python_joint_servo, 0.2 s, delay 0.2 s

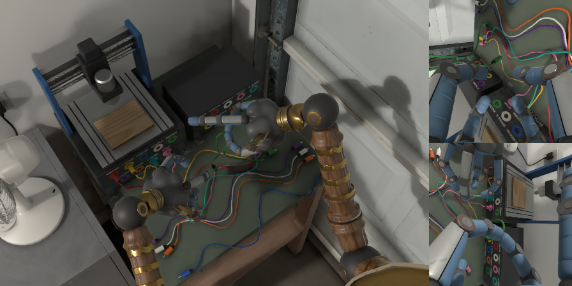R joints 24 22 -9 119 44 -100 41, 728 -239 1141, 59 50 -63, 77 -59 25, 0, tips 0 -7 164, 129 0 171, 0 8 164, -115 0 177. L joints -8 24 -9 91 42 -81 -2, 745 -120 987, 26 -72 -65, -82 20 -54, 62, tips 0 41 179, 41 0 179, 0 -41 179, -41 0 179. Torso joints 450. Base. Camera 157 167 2301, 42 -27 -87, -58 -81 -3
right.servo_j([0.421, 0.380, -0.162, 2.085, 0.760, -1.751, 0.707])
right.gripper.move(0.000)
right.move_thumb(0.000, -0.007, 0.164)
right.move_index(0.129, 0.000, 0.171)
right.move_middle(0.000, 0.008, 0.164)
right.move_ring(-0.115, 0.000, 0.177)
left.servo_j([-0.141, 0.416, -0.162, 1.597, 0.726, -1.414, -0.030])
left.gripper.move(0.062)
left.move_thumb(0.000, 0.041, 0.179)
left.move_index(0.041, 0.000, 0.179)
left.move_middle(0.000, -0.041, 0.179)
left.move_ring(-0.041, 0.000, 0.179)
torso.move(0.450)
base.move(0.000, 0.000, 0.000)

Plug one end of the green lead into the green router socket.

right.move_thumb(0.000, 0.003, 0.157)
right.move_index(0.129, 0.000, 0.172)
right.move_middle(0.000, -0.007, 0.153)
left.move_thumb(0.000, 0.040, 0.179)
